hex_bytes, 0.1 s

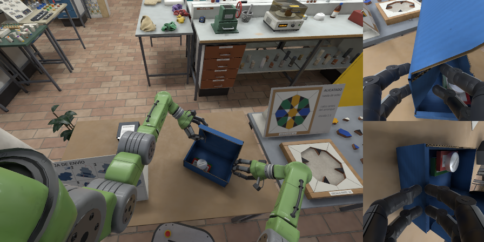R 268 754 293, -62 70 34, -62 -71 33, 3, tips 18 -9 147, 18 9 147, -18 9 147, -18 -10 146. L 106 667 444, 75 56 -35, -44 3 -90, 39, tips 19 31 147, 18 -24 146, -18 -24 146, -18 22 147. Base. Camera 837, 0 79 62, 100 0 0

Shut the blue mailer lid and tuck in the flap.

800800800800800800FFB8008008008008008008008008008008008008187EE81B800800800B8480080080080080F80080080F8008007ED800800800800
